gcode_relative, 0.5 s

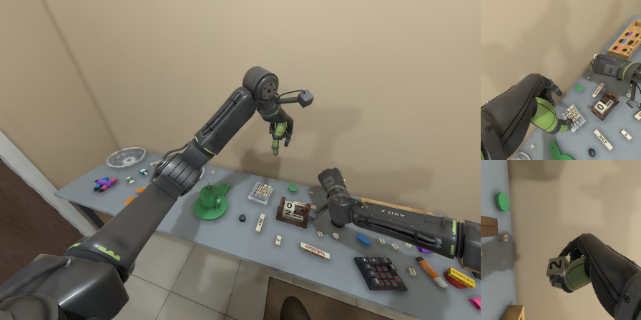R 672 -179 147, 68 -54 -50, 72 61 32, 23, tips 15 19 124, 15 70 125, 7 44 65, -10 41 57, -21 41 52. L 576 49 326, -8 -10 -99, -92 38 4, 37, tips 15 -11 124, 15 -82 126, 6 -44 74, -10 -40 66, -21 -39 60. Base. Head 17 36. Camera 108 46 601, 77 23 -59, 30 -95 1

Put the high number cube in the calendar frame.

T1 G91 G1 X-50.4 Y90.1 Z50.5 A-30.1 B-12.1 C22.5 S9.0
T1 M100 (middle) 0.0 1.0 -1.5
T1 M100 (ring) -0.9 0.7 -0.3
T1 M100 (little) -0.3 0.8 -1.7
T2 G91 G1 X0.6 Y-25.9 Z-19.8 A-0.6 B-1.2 C2.4 S36.7
